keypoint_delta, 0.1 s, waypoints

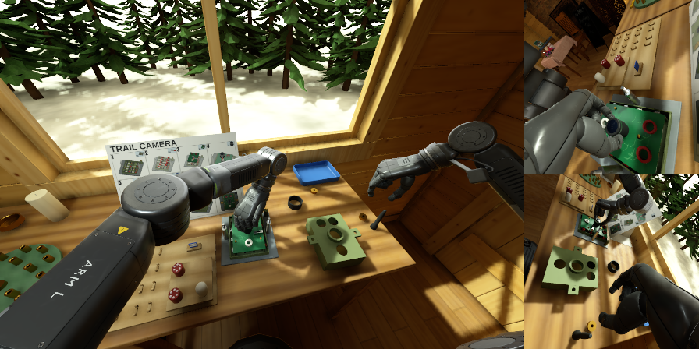R 357 392 367, -1 100 0, -96 -1 29, 23, tips 15 20 125, 15 73 126, 6 44 74, -10 40 66, -21 39 59. L -45 500 339, 0 100 -1, 58 1 81, 16, tips 15 -26 124, 15 -68 125, 7 -45 62, -10 -43 56, -22 -42 51. Base. Camera 565, 0 65 76, 100 -1 0

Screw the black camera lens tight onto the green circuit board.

R500500500500500499500500500t500500500i500499500m500500500r500500500l500500500 L501500501489499511510500491t500503500i500499500m500501501r500500500l500500500 B500500500
